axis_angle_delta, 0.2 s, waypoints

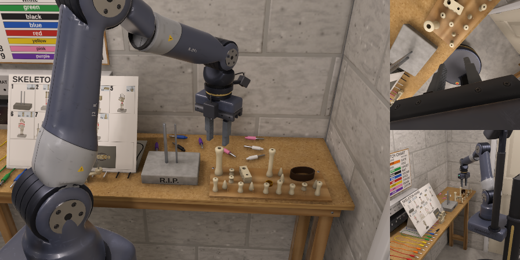R 439 -208 193, -1 -1 -100, -30 -96 1, 37. Base. Camera -329 -404 674, 82 28 -50, 31 -95 -1

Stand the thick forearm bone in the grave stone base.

position: 5.0 1.5 -1.6; rotation: 0.18 -0.23 -0.95 1.6
base: 0.0 0.0 0.0
